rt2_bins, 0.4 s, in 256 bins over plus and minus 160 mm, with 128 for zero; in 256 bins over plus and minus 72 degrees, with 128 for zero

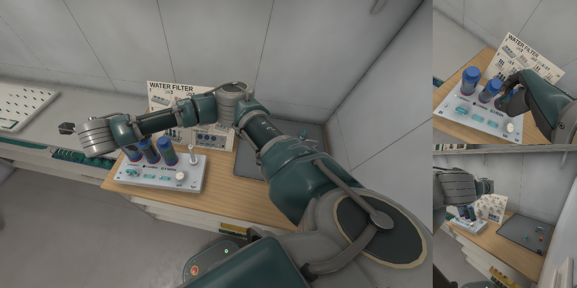R 541 62 249, 10 9 -99, 80 -60 3, 23, tips 15 28 124, 24 65 125, 7 66 125, -10 40 66, -22 39 59. Base. Head -27 56. Camera 118 -34 737, 50 -25 -83, -45 -89 0

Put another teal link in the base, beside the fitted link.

0 115 50 125 137 120 111 194 128 128 128 128 128 128 128 128 128 128 128 128 128 128 128 128 128 128 128 128
